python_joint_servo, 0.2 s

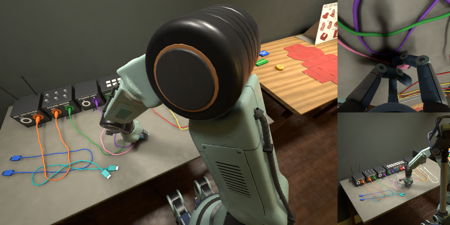R joints -32 20 115 -33 39 107, 385 187 0, 16 -18 -97, 64 -73 24, 14, tips 0 28 102, 8 -1 131, -8 1 132. Torso joints 166. Base. Camera 48 180 589, 56 -25 -79, -41 -91 0
arm.servo_j([-0.567, 0.342, 2.008, -0.577, 0.673, 1.874])
arm.gripper.move(0.014)
arm.move_thumb(0.000, 0.028, 0.102)
arm.move_index(0.008, -0.001, 0.131)
arm.move_middle(-0.008, 0.001, 0.132)
torso.move(0.166)
base.move(0.000, 0.000, 0.000)

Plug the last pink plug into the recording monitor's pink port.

arm.servo_j([-0.567, 0.343, 2.009, -0.579, 0.670, 1.877])
arm.gripper.move(0.012)
arm.move_index(-0.007, -0.003, 0.119)
arm.move_middle(0.005, -0.003, 0.121)
